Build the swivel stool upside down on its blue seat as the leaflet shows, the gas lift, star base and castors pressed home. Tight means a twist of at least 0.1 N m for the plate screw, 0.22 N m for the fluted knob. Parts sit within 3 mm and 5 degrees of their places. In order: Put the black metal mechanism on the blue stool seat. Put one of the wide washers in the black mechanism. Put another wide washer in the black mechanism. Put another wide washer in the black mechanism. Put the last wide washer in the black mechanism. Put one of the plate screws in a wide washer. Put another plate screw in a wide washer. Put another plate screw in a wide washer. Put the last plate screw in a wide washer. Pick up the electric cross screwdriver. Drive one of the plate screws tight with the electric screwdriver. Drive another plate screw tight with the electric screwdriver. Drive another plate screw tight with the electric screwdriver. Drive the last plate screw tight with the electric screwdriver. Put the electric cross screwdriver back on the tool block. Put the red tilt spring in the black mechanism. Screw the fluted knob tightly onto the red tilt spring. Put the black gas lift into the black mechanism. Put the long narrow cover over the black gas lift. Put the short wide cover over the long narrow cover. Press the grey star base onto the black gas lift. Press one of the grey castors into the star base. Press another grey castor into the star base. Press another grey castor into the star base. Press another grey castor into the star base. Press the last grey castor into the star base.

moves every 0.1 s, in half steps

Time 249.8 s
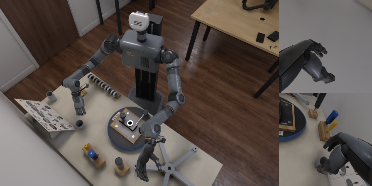C558 R389831427500600501519501402058t516509623i527584625m506585625r484584621e403810528 L512750296532478408577449539071t517497623i528409625m506409625r483409621e558779417

L488524496517492532500
L486524497517492532500
L486526497517490532500
L486524500517490532500
L484524501517490532500
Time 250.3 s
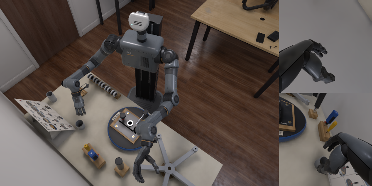C558 R389831427500600501519501402058t516509623i527584625m506585625r484584621e403810528 L508757295543504410586468539071t517497623i528409625m506409625r483409621e549780417

L482526502517490532500
L481528503518490531500
L479530504518488531500
L476532507518488531500
L475534509520490530500
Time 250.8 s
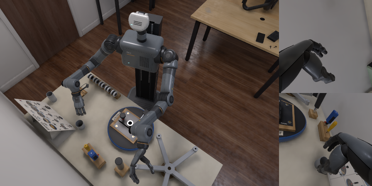C558 R389831427500600501519501402058t516509623i527584625m506585625r484584621e403810528 L502767297547533418588487545071t517497623i528409625m506409625r483409621e541779417

L475530509520490530500
L474530512520488530500
L473530513520488530500
L471532514520488530500
L469532515520486527500
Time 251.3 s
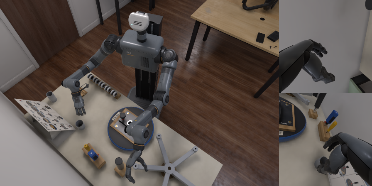C558 R389831427500600501519501402058t516509623i527584625m506585625r484584621e403810528 L496776300542558431585501553071t517497623i528409625m506409625r483409621e533778418

L467534519522486526500
L466534520523488528500
L464532522523488528500e486492500
L463532524523486528500e492492498
L466530525522486526500e496494498
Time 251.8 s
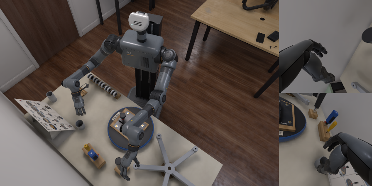C558 R389831427500600501519501402058t516509623i527584625m506585625r484584621e403810528 L484787308530583454575509566071t517497623i528409625m506409625r483409621e528776419

L464530526524488525500e494494499
L464528526525486524500e493490500
L461526528527486523500e489484498
L464526529527486523500
L464526529527486523500
